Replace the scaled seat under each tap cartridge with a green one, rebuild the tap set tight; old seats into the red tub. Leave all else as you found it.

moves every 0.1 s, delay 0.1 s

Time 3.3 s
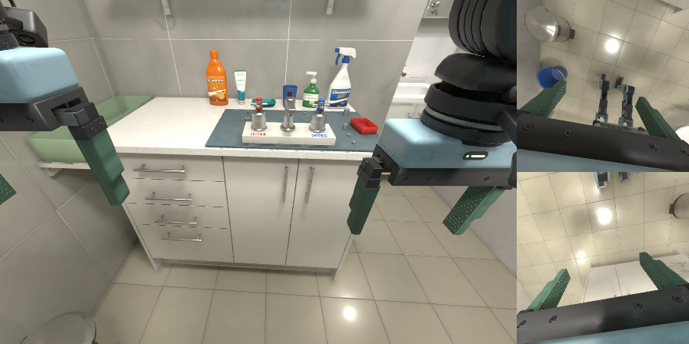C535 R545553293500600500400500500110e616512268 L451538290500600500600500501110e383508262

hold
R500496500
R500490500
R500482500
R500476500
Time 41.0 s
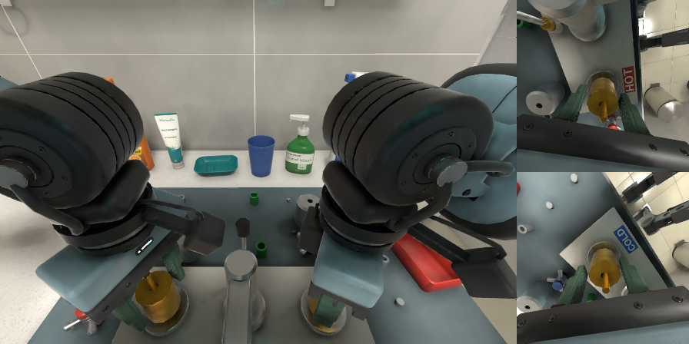C535 R523571282500600500458500409051e597534289 L471571281500600500459500409051e395504269

R500500499500530500500 L500500501501530500500
R499500500500548500500e503489497 L499501501500547500500
R500500500500554500500 L499500500500553500500
R500500500500554500500e504485495 L500500499500555500500
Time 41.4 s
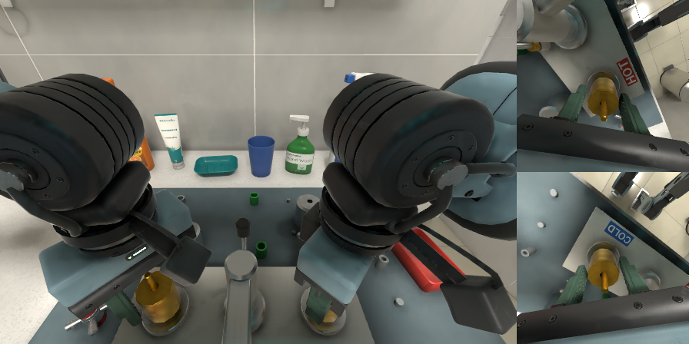C535 R523572282500600500419500441051e598530288 L471571282500600500420500440051e393511273

R500500500499554500500 L500500500500555500500
R500500500499555500500 L500500501500554501500
R500500500500555500500e503486495 L500500501500555501500
R500500500500554500500 L500500500500555500500
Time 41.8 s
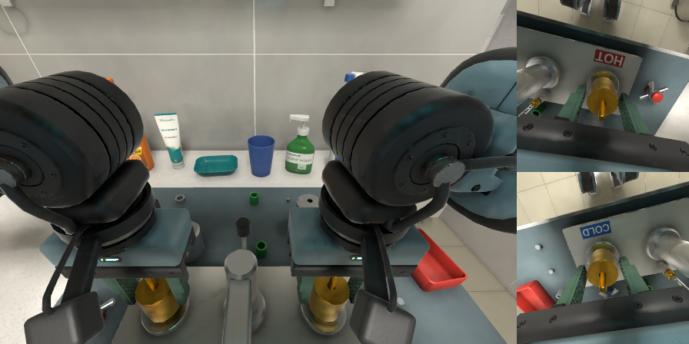C535 R523572282500600500402500520051e599524285 L471571281500600500402500519051e393518276

R500500500500553501500 L500500500500553500500e498510504
R500500500500553500500 L500501500500552500500e500505502
R500499500500554500500 L500500500500553500500
R499500500500554500500e500485494 L500500500500555500500
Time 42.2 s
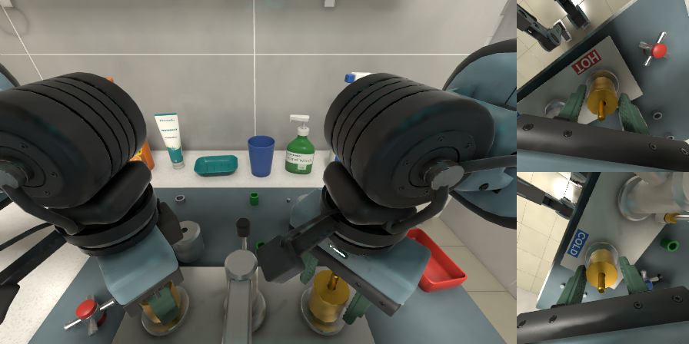C535 R523571282501600500448500585051e599519283 L471571282500600500447500585051e393522278

R500501500499554500500 L500500500500555500500e501512505
R500500499500555501500 L500500500500554500500
R500499500500555501500e500485493 L500500500500555500500e501511503
R500500500500554500500 L500501500500555500500
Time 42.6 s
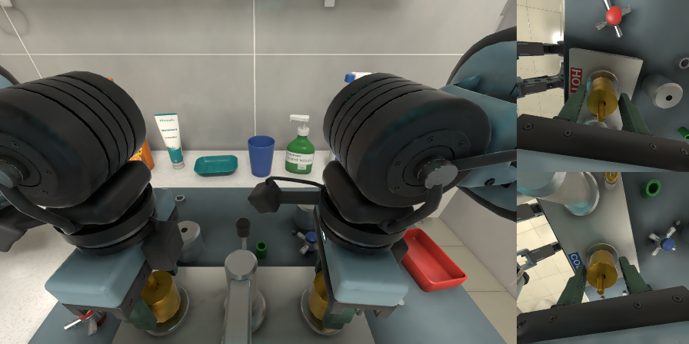C535 R523572282500600500528500596051e600512280 L471571281500600500527500596051e393527280

R499500500500554500500e497483492 L500500500500554500500
R499500500500555500500 L499500500500554501500e502510504
R500500500499555500500 L500500500501555500500
R500500500499554500500 L500500500500555500500
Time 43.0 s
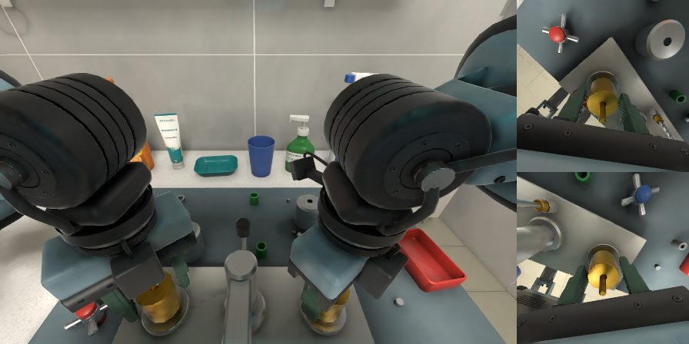C535 R523572282500600500590500544051e598505277 L471571281500600500589500545051e394532282

R500500500500554500500e496483490 L500501500500555501500e503510504
R500500500500550500500 L500500501500550501500
R500500499500536500500e499495497 L500500500500535500500e500498499
R500500500500520500500e501505503 L500500500500520500500e497491497
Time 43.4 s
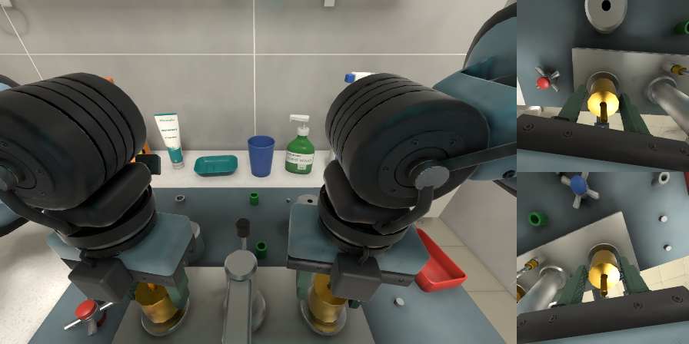C535 R523572282500600500595500469051e597500274 L471571282500600500595500470051e395535283

R500500500500508500500 L500500500500509500500
R500500500500502500500
hold
R500500500500500500480 L500500500500499500480
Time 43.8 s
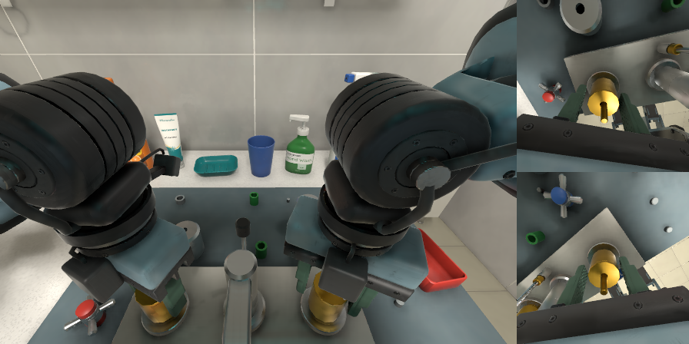C535 R523572282500600500591500458051e598501274 L471571281500600500591500459051e395534282

hold
L500500500500500500500
hold
R499500501500493500500e502506504 L499500500500493500500
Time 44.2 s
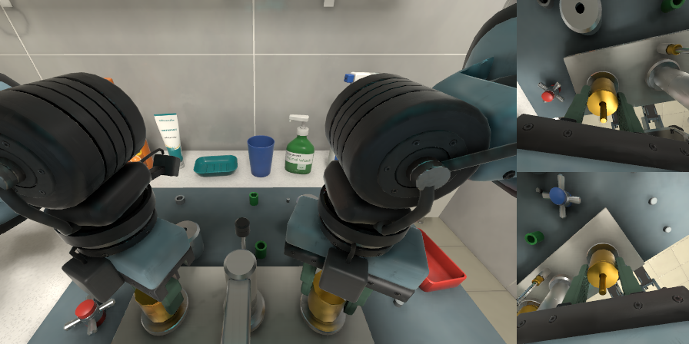C535 R523572281500600500591500458041e597501274 L471571281500600500591500459040e394534282

R499500501500472500500 L499500500500472500500
R499500501500453500500 L499500500500454500500e497489496
R499500501500446501500 L499500500500447500500
R499500501500445501500 L500500500500445500500e499487496
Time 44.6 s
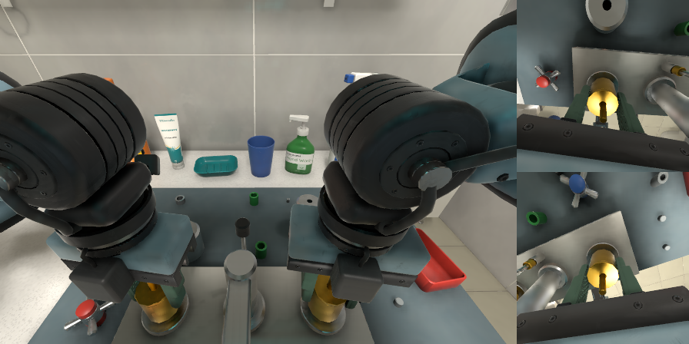C535 R523572281500600500600500505041e599508278 L471571281500600500600500506040e394530281

R499500501501445501500 L500500500500445500500
R499500501501445501500 L500500500500445499500e499488495
R499500501500444500500 L500500500500445499500
R499500501500444500500e500515507 L500500500500446499500e498487494
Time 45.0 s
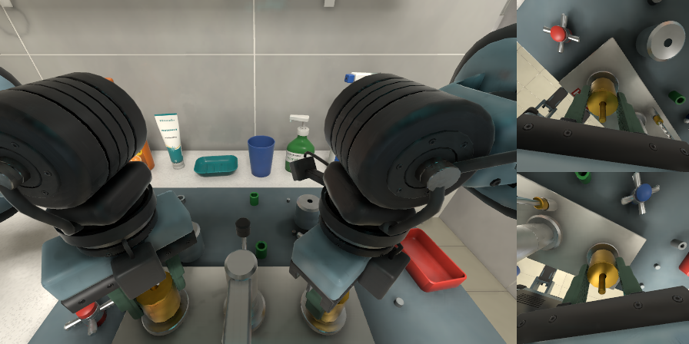C535 R523572281500600500571500570041e600513281 L471571281500600500570500572040e393526280

R499500501500445500500 L500500500500446499500
R499500501500445501500 L500500500500445500500
R500500501500445501500e501513505 L501500500500445500500e501487495
R500500501500445501500 L501501500500445500500
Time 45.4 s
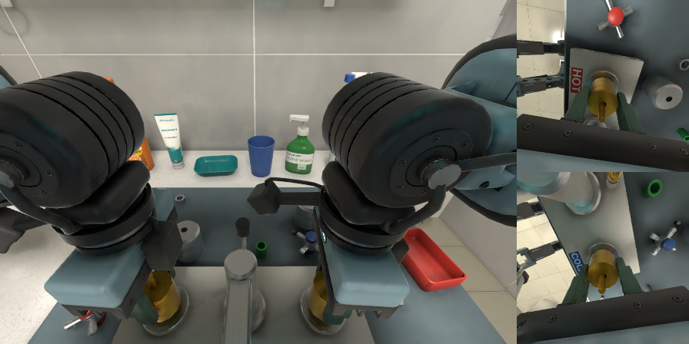C535 R523571281500600500485500599041e599521284 L470571281500600500484500599040e393519277

R500500501501445500500 L501501500500445500500e500486494
R500500501501445500500 L501501500500445500500
R500500501500445501500e500513504 L501501500500446500500
R500500501500445501500 L501501501500446500500
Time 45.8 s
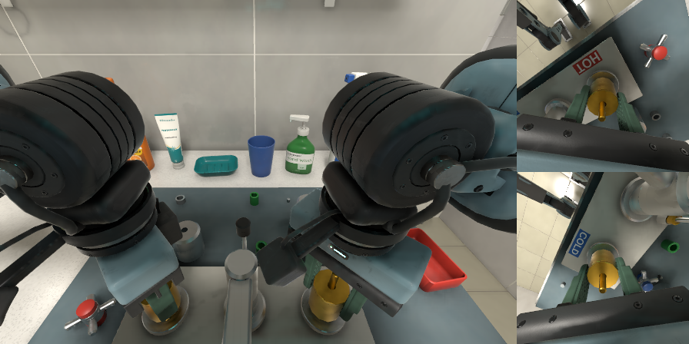C535 R523571281501600500417501555041e599527287 L471571281500600500416500554040e393513274

R500500501501445501500 L501501501500445500500e500486493
R500500501501445501500 L501501501500445500500
R500501501500446501500e498511503 L501501500500445500500e502485492
R500501501500446500500 L501501500500445499500
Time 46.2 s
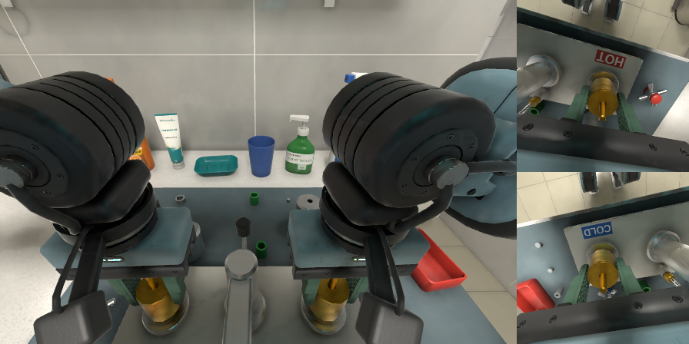C535 R523571281500600500403500475041e598532288 L471571281500600500403500474040e394507271

R500501501500445500500 L501501500500445500500
R500501501500450500500e499508502 L500501500500450500500
R500501501500464500500e502497499 L500501500500465500500e499495497
R500501501500479500500e503492497 L500501500500480500500e499504502
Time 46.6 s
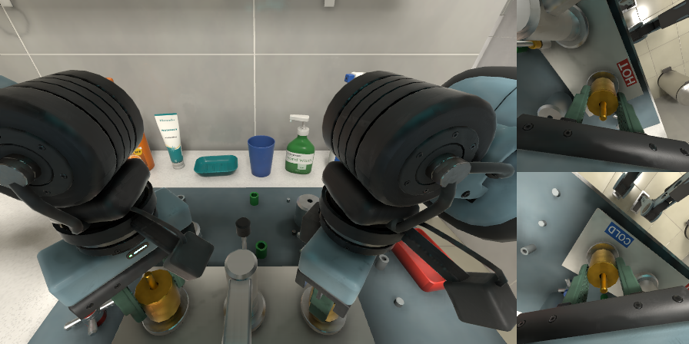C535 R523571281500600500447500415040e597535289 L470571282500600500448500414040e395503269

L500501500500491500500
R500501501500498500500
hold
hold
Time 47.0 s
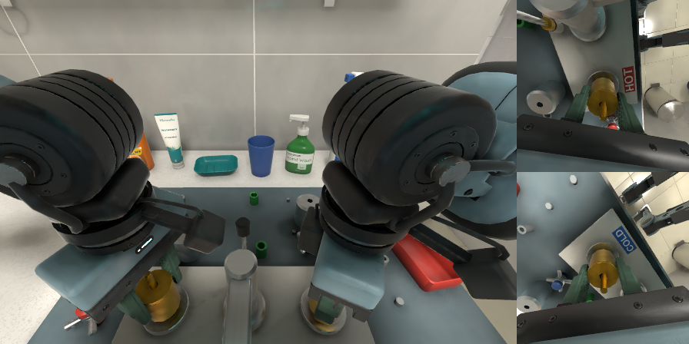C535 R523571281500600500459500409040e597534289 L471571282500600500459500409040e395504269

R500501501500501500511 L500501500500501500511
hold
hold
hold
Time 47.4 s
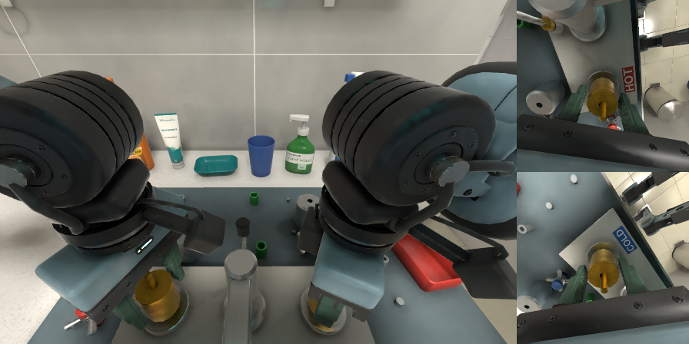C535 R523571281500600500458500409051e597534289 L471571281500600500459500409051e395504269

R500500500500507500500 L500500500500507500500e498508505
R500500500500528500500 L500500500500527500500e496521512
R500500500500546500500 L499500501500546500500
R500500500500553500500e502487496 L499501501500554500500
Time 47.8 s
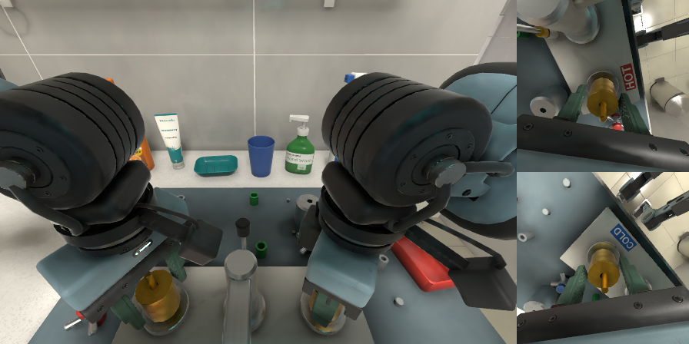C535 R523572282500600500434500425051e598532288 L471571281500600500435500424051e393511273

R500500500500555500500 L500500500500555500500
R500500500500555500500 L500500500501555500500e499511505
R500500500500555501500e504488495 L500500500500554500500
R500500500500555501500 L500500500500554500500
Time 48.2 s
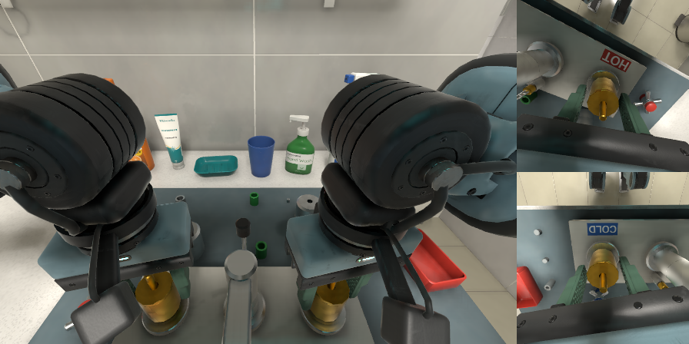C535 R523572282500600500400500498051e599526286 L470571282500600500400500497051e393516275

R500500500499554500500e501486495 L500500500500554500500
R500500500499553500500 L500500500500554500500e500509504
R500499500500553500500 L500500500500553500500e500505502
R500500499500553500500 L500500500500553500500
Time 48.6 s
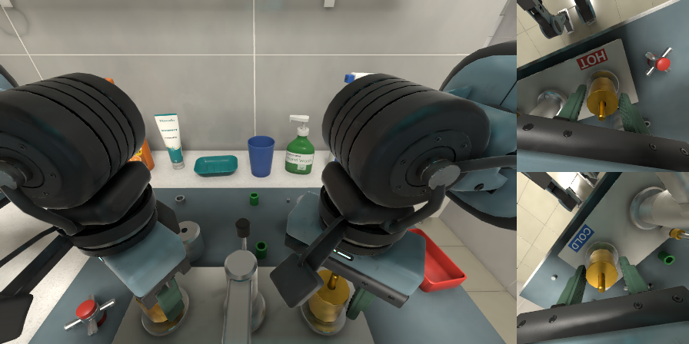C535 R523572282500600500430500572051e600520284 L471571281500600500430500571051e393521277

R499500500500554500500e500486494 L500500500500554500500e500510505
R500500500500554500500 L500501500500555500500
R500500500500554500500e500485493 L500501500501555500500
R500500500500555501500 L500500500501555500500
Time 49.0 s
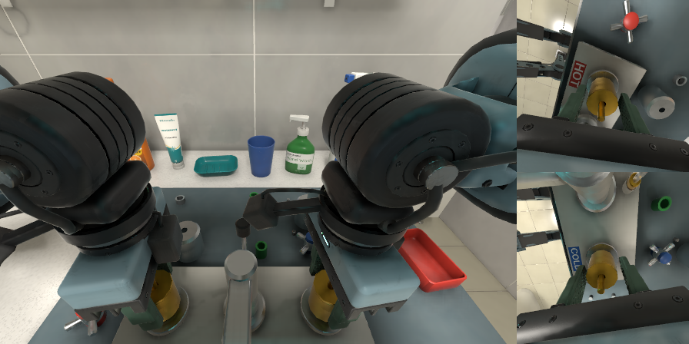C535 R523572282500600500505500600051e599514281 L471571281500600500504500600051e393526279

R500500500500555501500e499484492 L500500500500555501500e502509504
R500500500500555500500 L500500500500554501500
R499500500500554500500 L500500501500554500500
R499500500499554500500e497484491 L500500500500555500500e502512504
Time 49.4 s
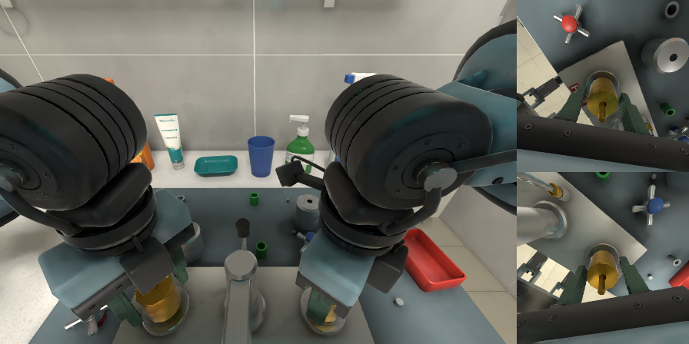C535 R523572282500600500578500563051e599507278 L471571281500600500577500564051e394531281

R500500500499555500500 L499500500500555501500
R500499499500555500500 L500500500500555501500
R500500500500551500500 L500500500500551500500e502508503
R500500500500537500500e499494497 L500500500500537500500e499497499
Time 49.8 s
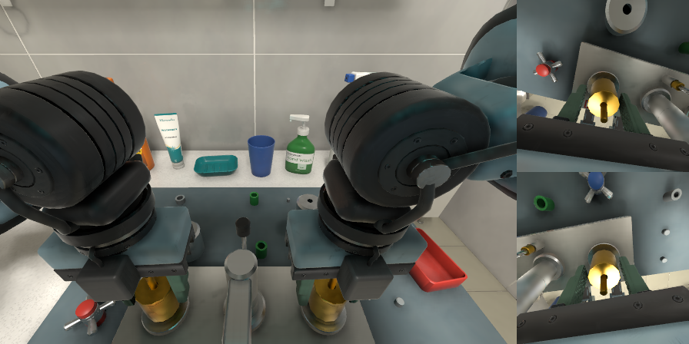C535 R523571282500600500599500486051e597500274 L471571281500600500599500486051e395536283

R500500500500521500500e501503502 L500500500500521500500e498491497
R500500500500509500500 L500500500500509500500
L500500500500503500500
R500500500
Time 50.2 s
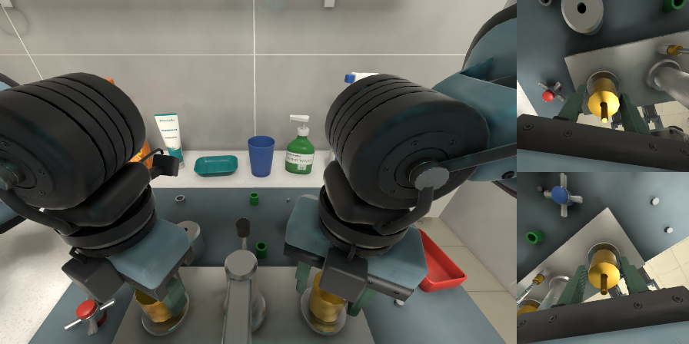C535 R523572282500600500591500458051e597501274 L471571281500600500591500459051e394534282

R500500500500500500480 L500500500500500500480
hold
hold
hold
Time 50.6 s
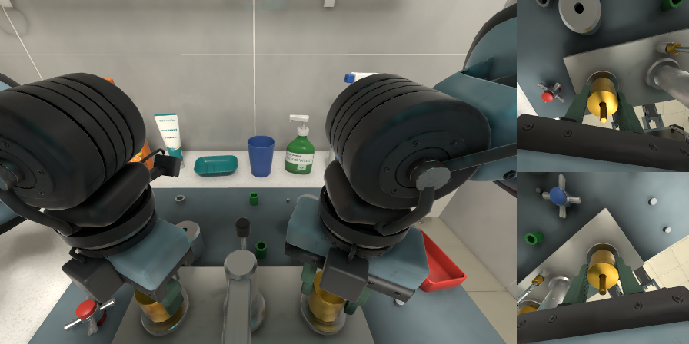C535 R523572282500600500591500458040e597501274 L471571281500600500591500458040e394534282

R499500500500494500500e502507504 L499500501500494500500
R499500501500474500500 L499500501500474500500
R499500501500455500500 L499500500500454500500e497489496
R499500501500447500500 L499500500500446500500
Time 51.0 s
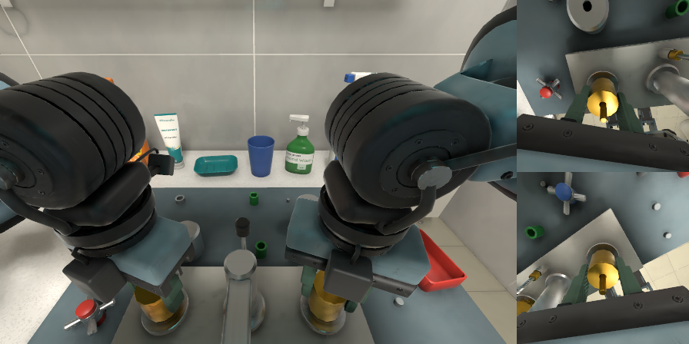C535 R523571282500600500597500474040e598503276 L471571281500600500597500474040e394533282

R499500501500445500500 L499500500500445500500e497486495
R499500501500445500500 L500500500500445500500
R499500501500445500500 L500500500500445500500
R499500501500444501500e501515507 L500500500500446499500e498489494
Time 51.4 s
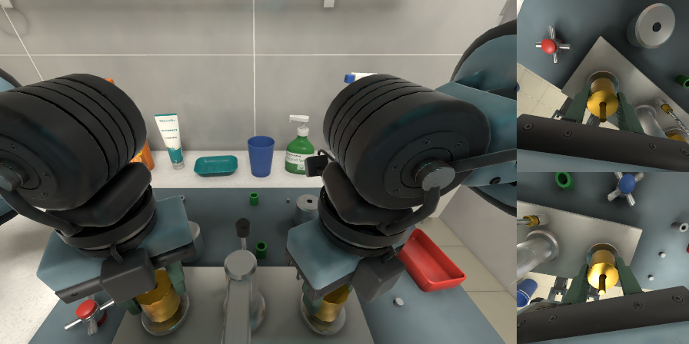C535 R523572282500600500580500560040e599513281 L471571282500600500578500562040e393526280

R499500501500444501500 L500501500500446499500
R499500501500444500500 L500501500500445499500e499487494
R500500501500445500500 L500501500500445499500
R500500501500445501500e501514505 L500501500500445499500
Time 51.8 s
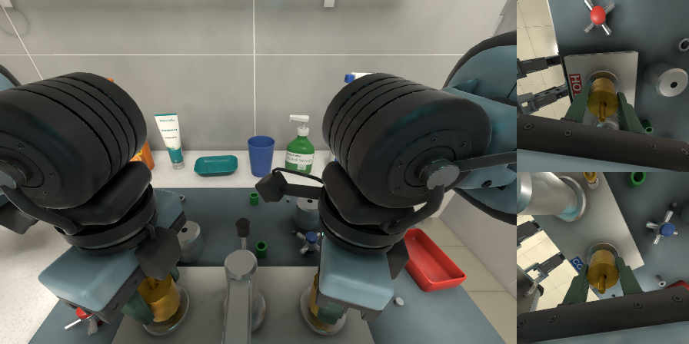C535 R523572281501600500508500600040e599519284 L470571281499600500507500600040e393521277

R500500501500445501500 L500501500500445499500
R500500501500445501500 L500501500500445499500e499487493
R500500501501445501500 L500501500500445499500
R500501501501445501500e499514504 L501501500500445499500
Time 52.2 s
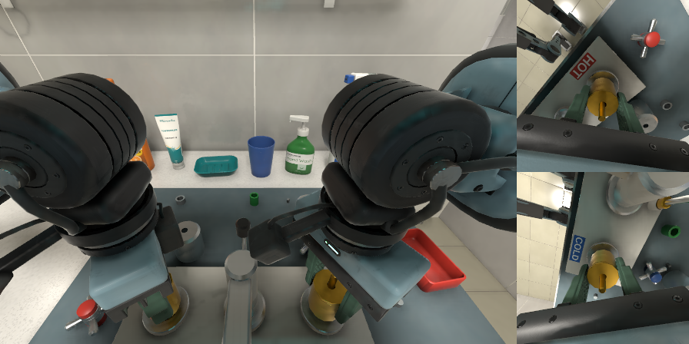C535 R523572281501600500431501573040e599526286 L470571282500600500431500572040e393515275

R500501501500446501500 L501501500500446500500e501486493
R500501501500446501500 L501501500500446500500
R500501501501445501500e500512503 L501501500500445499500
R500501501500445501500 L501501500500445499500
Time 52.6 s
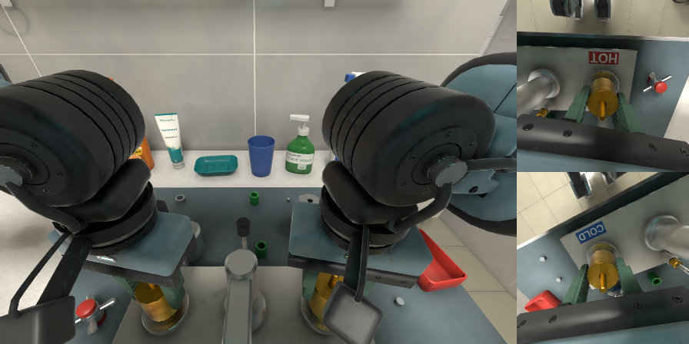C535 R523571281501600500400501498040e598531288 L471571281500600500400500497040e394509272

R500501501500445501500 L501501500500445500500e502484492
R500501501500445501500 L501501500500445500500
R500501501500449501500e498510502 L501502500500449500500
R500501501500463501500e502499499 L500502500500463500500e500497498
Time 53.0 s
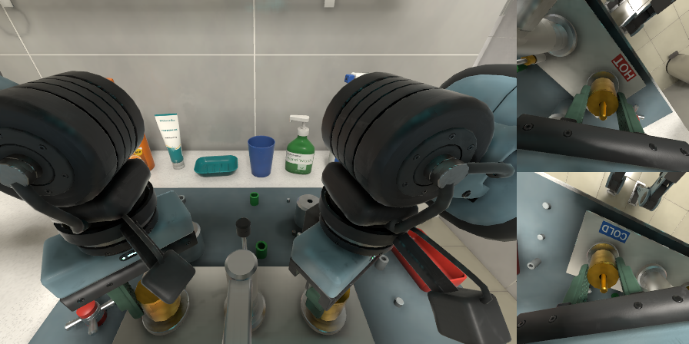C535 R523571281501600500434500425040e597536289 L471571282500600500435500424040e395503269

R500500501500477501500e504490497 L500501500500477500500e498506503
R500497501500482500500e503487496 L500498500500482500500e498509505
R500495501501484500500 L500495500500484500500e498507504
R500496501501490500500 L500495500500491500500e498504502
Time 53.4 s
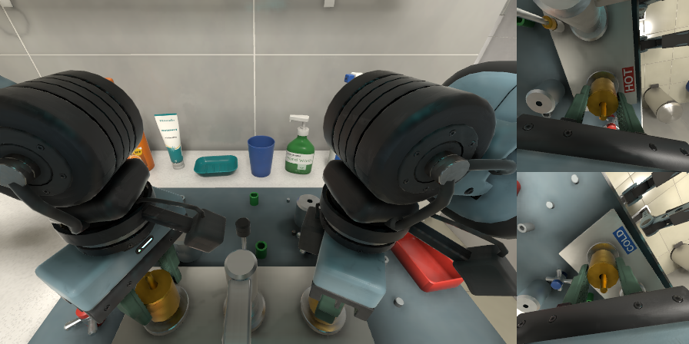C535 R523571281500600499466499406040e598532288 L471570281500600500467500406040e394505270

R500498500
hold
hold
hold
